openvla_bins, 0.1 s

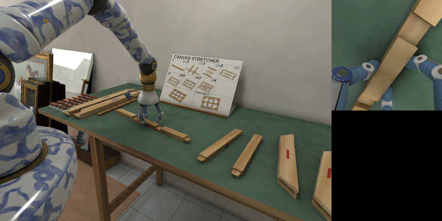R -80 50 887, -3 93 38, 63 -27 72, 47, tips 0 -21 148, 32 19 147, -31 19 147. Base. Camera 404, 3 -92 -38

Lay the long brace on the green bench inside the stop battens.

128 122 126 128 128 128 59 128 128 128 128 128 128 128 128 128 128 128 128
